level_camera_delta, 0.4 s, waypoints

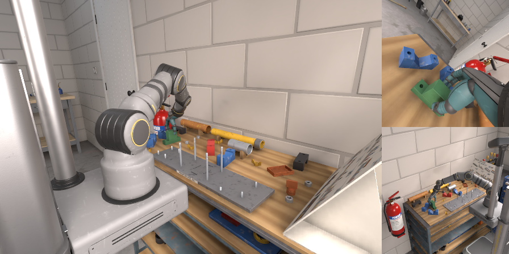R -119 336 1063, 0 100 0, -63 0 77, 46, tips 13 10 104, 18 69 105, 3 68 105. Base. Camera 411, -1 28 96, 100 4 0

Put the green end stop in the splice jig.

R499508500500500500496t500503500i500497500m500497500
